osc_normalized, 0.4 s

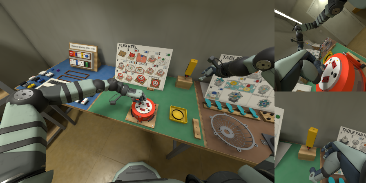R 545 -398 196, 35 36 -86, 72 -69 0, 39, tips 13 4 96, 12 75 97, 5 36 62, -8 34 55. L 447 -56 89, -13 -49 -86, 23 83 -50, 0, tips 18 -37 68, 15 -39 104, 5 -36 62, -9 -34 56. Base. Camera 135 -6 520, 69 -4 -72, -6 -100 0

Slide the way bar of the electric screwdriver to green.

[0.000, 0.000, 0.000, 0.000, 0.000, 0.000, -0.98, 0.013, -0.086, 0.043, 0.031, 0.084, 0.037, -0.009, 0.316, 0.263, -0.014, 0.277, 0.308, 0.000, 0.000, 0.000, 0.000, 0.000, 0.000, 1.00, 0.000, 0.000, 0.000, 0.000, 0.000, 0.000, 0.000, 0.000, 0.000, 0.000, 0.000, 0.000, 0.000, 0.000, 0.000]
